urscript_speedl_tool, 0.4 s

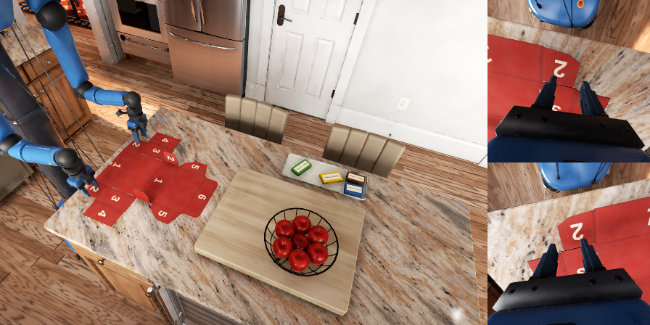R -633 1082 786, 4 100 8, 39 -9 92, 45. L -493 1083 1124, -3 100 -9, 38 9 92, 46. Base. Camera 1123, 3 75 67, 100 -4 0

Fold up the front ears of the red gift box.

speedl(in_tool([0.006, 0.001, 0.000, 0.00, 0.00, 0.00]), a=5) # right
rq_move(133) # right
speedl(in_tool([0.004, -0.001, 0.000, 0.00, 0.00, 0.00]), a=5) # left
rq_move(131) # left
set_base([0.000, 0.000, 0.000])
